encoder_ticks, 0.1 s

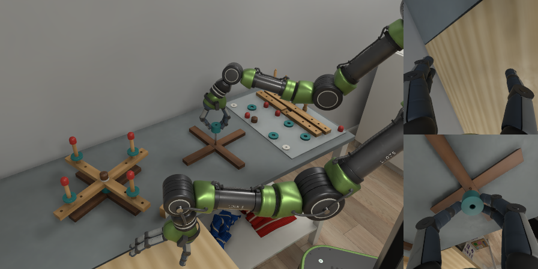R joints -1 28 72 18 -67 152, 691 -175 120, -5 -1 -100, -88 -47 5, 30, tips 0 -23 144, 12 24 146, -12 24 146. L joints 23 34 69 0 -110 0, 673 472 151, 49 20 -85, -78 -33 -53, 126, tips 0 75 145, 12 -74 147, -12 -74 147. Torso joints 673. Base. Camera 398 1017 1033, 22 -76 -62, -96 -29 1
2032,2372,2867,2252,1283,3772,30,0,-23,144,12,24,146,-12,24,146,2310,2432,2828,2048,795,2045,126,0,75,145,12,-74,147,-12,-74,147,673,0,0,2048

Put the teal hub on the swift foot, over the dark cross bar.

2032,2372,2854,2253,1295,3769,15,0,7,130,12,-4,135,-12,-2,135,2310,2432,2827,2048,795,2045,126,0,75,145,12,-74,147,-12,-74,147,673,0,0,2048
